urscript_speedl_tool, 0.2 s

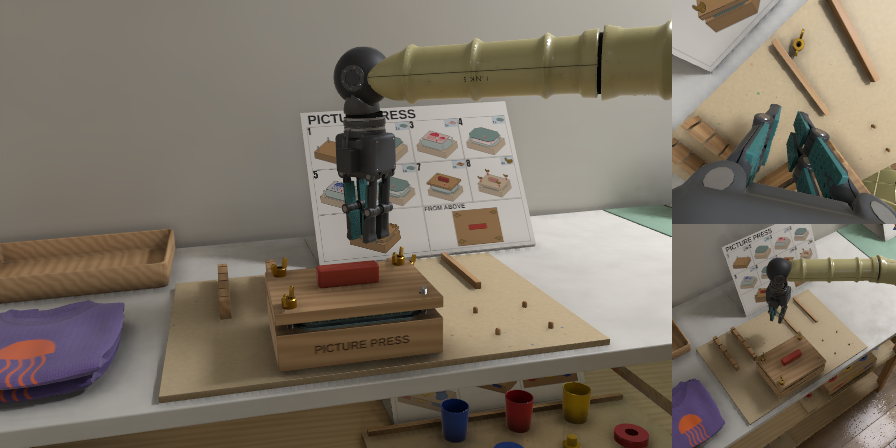R 39 268 971, 0 100 -1, 71 -1 -71, 20. Base. Camera 376, -1 26 97, 100 4 0

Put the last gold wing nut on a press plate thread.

speedl(in_tool([0.265, -0.021, 0.071, 0.00, 0.00, 0.07]), a=5)
rq_move(208)
set_base([0.000, 0.000, 0.00])
